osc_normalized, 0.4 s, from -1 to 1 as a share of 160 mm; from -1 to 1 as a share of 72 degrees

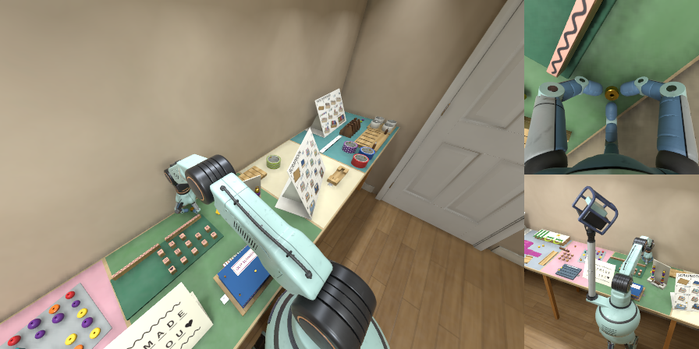R 660 3 9, 4 0 -100, 98 18 4, 29, tips 0 -23 133, 19 11 132, -20 11 132. Base. Camera 28 149 741, 51 -54 -67, -73 -69 0

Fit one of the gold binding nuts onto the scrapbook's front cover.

[0.001, 0.001, -0.061, 0.000, 0.000, 0.000, 0.59, 0.000, 0.000, 0.000, 0.000, 0.000, 0.000, 0.000, 0.000, 0.000, 0.000, 0.000, 0.000]
